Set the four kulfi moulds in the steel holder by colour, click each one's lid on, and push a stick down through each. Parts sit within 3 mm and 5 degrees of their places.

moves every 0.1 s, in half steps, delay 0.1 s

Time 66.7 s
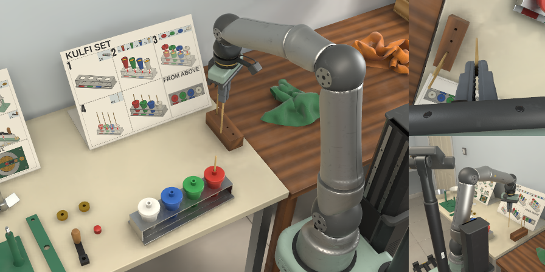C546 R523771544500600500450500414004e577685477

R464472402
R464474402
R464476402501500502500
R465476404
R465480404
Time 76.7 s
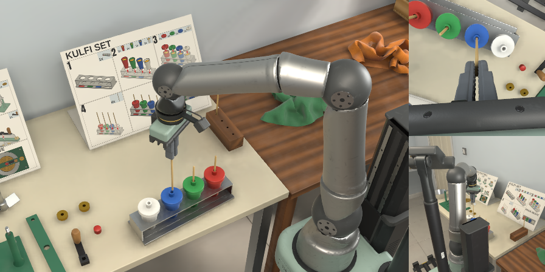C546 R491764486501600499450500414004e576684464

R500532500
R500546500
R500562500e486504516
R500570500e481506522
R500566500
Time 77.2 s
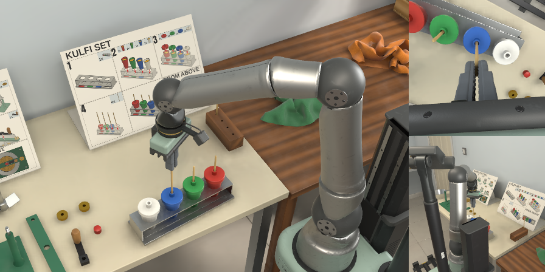C546 R491776486501600500450500414004e573685466

R500556500
R502540499
R500526500
R500512500
hold
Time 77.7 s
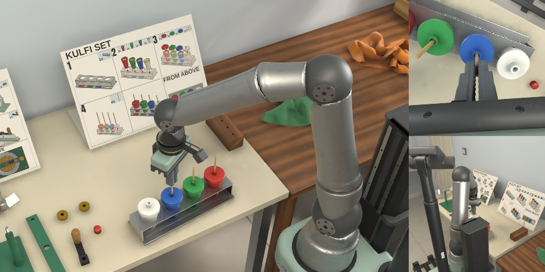C546 R491789486500600499450500414004e568686470

hold
R500500500502500499516
R500496500
R500478500
R501458502501500502500
R504440515
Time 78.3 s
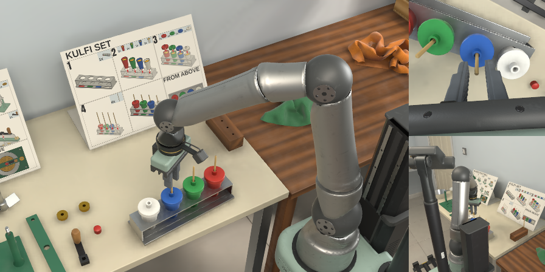C546 R491787486501600500450501414020e569686469

R510430532
R519438557
R526454578500500500503
R530472591
R533484595
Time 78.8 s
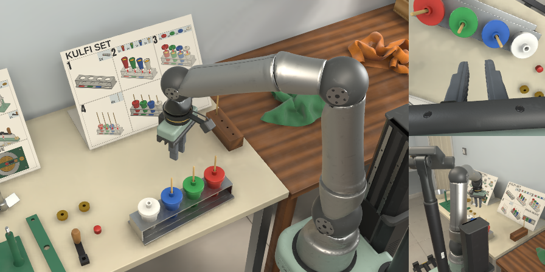C546 R495771498499600500450500414021e575684467

R533494595
R533500595
R531504597
R533508597
R533510595
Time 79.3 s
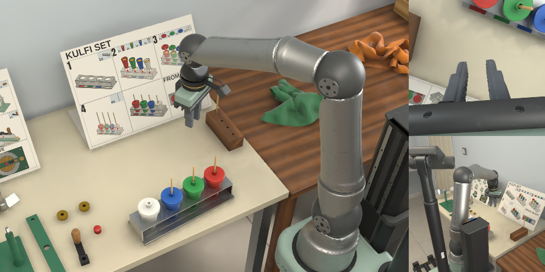C546 R504770525500600500450500413023e574685473

R533512595e490512548
R531516595
R531518597
R530520593
R532522593
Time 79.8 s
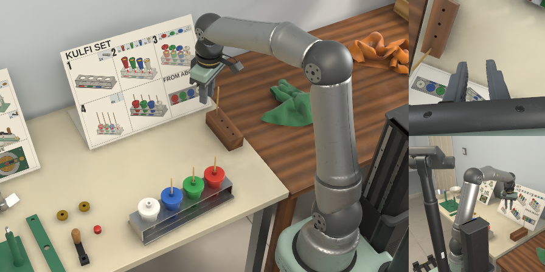C546 R513773551500600500450500414023e571689486

R531524589
R528526584
R521526565
R514522540
R506512517
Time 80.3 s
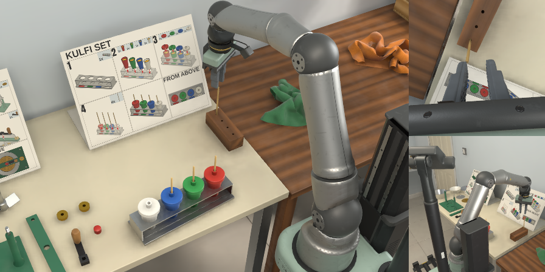C546 R521780574500600500450500414023e568696501

R502504506
hold
hold
R499522498
R498542499499500498500
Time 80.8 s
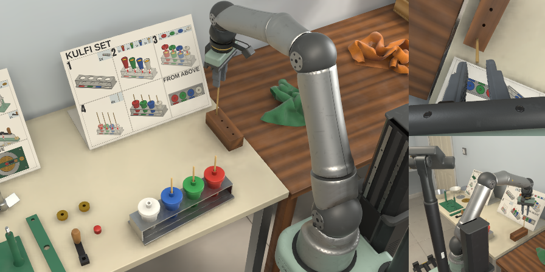C546 R522782576500600501450500414023e568696502

R498542501
R500530500
R502514499
hold
hold
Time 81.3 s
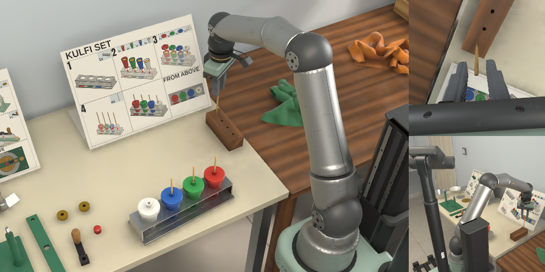C546 R522790576501600500450500414023e566698505

R500500500500500500477
hold
hold
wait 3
R500484500
R500466500e513494495
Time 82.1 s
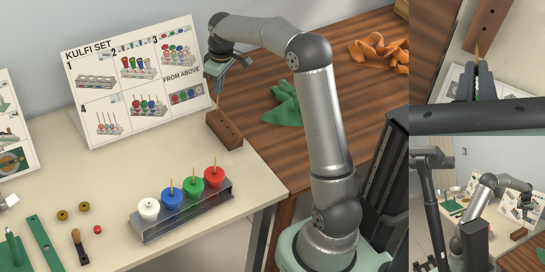C546 R522790576501600500450500414004e566698505

R500450500501500502500
R497442495
R482448461498500501500
R466458426
R459468407
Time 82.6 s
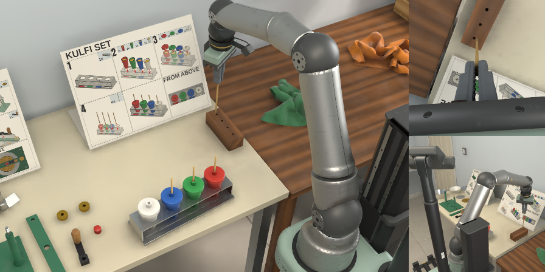C546 R520778573499600500450500414004e569695500

R457474406
R457476406
R456478402
R458478401
R456480404
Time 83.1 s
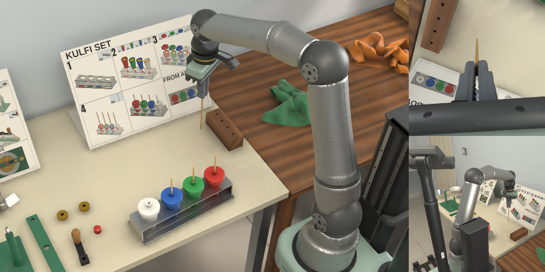C546 R508770547500600500450500414004e570689484

R456480404499500498500
R456482402
R458482401498500499500
R458482401
R456484402
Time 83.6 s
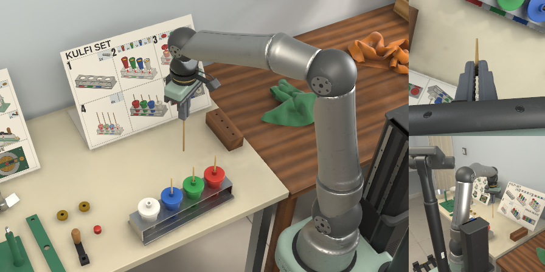C546 R496765520501600500450500414004e571686474

R456484402
R455486404
R456488404498500499500
R456490404
R460494409e479504499
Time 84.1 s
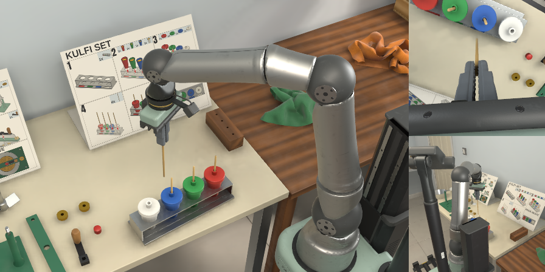C546 R484761493502600499450500414004e569686469

R470504431
R481510459
R491508480
R498504494
hold
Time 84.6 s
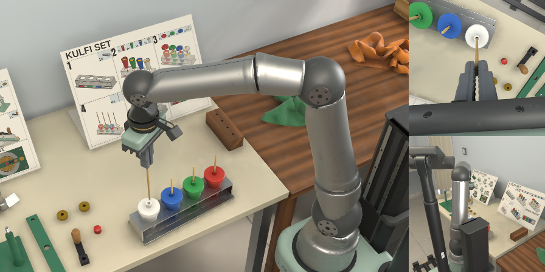C546 R477761477502600499450500414004e565687469

hold
hold
hold
R498512501502500501500
R498522501505500503500
R498524501
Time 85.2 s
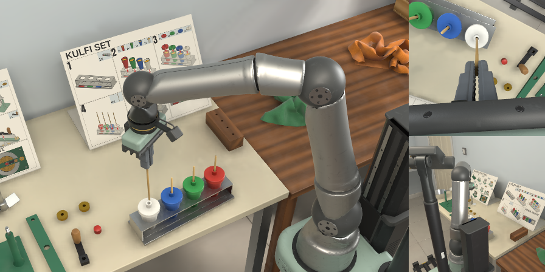C546 R477763477501600499450500414004e565687469

R501522502
R501532502
R500546500
R500562500
R500570500
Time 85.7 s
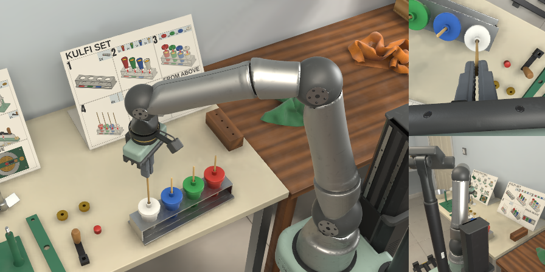C546 R477771477501600501450501414004e563687469

R500566500
R500556500
R500540500
R500526500
R500512500
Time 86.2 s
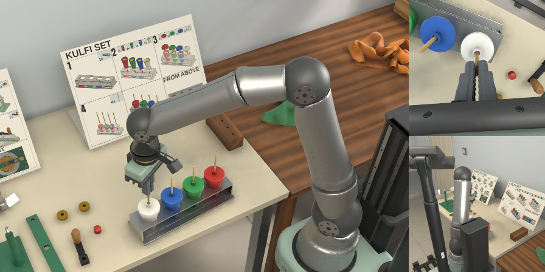C546 R477788477501600500450501414004e558689472

hold
hold
R500502500500500500516
R500496500
R500478500
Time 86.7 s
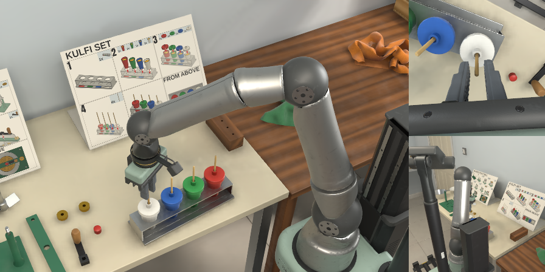C546 R477789477500600501450501414020e557689472

R502458501498500501500
R517442504
R537432507
R551424507
R556424508500500500540
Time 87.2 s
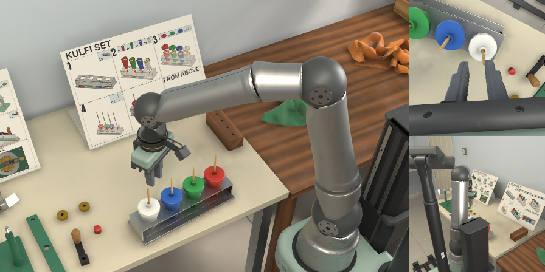C546 R482775478500600500450500414020e565687468

R558428510500500500540
R556436510500500500540
R546454509499500498540
R533472506499500498536
R515488502
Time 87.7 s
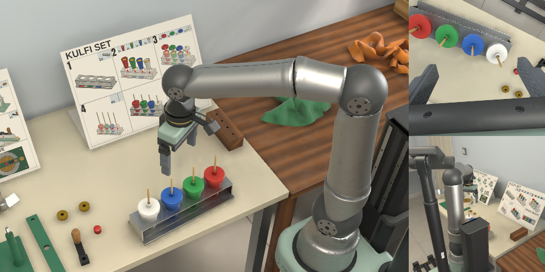C546 R497758481500600500450499414110e582683459

R506496500
R500502500
hold
hold
hold
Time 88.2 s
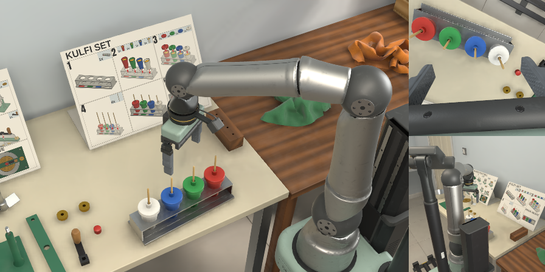C546 R498757481500600500450500414110e584683458

hold
hold
hold
hold
hold
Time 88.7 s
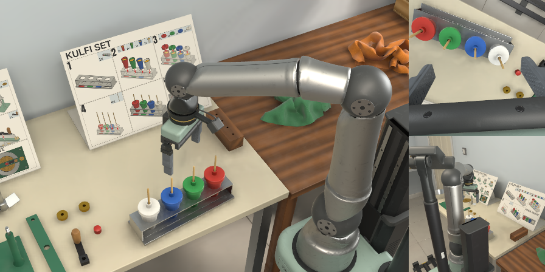C546 R498757481500600500450500414110e584683458

done
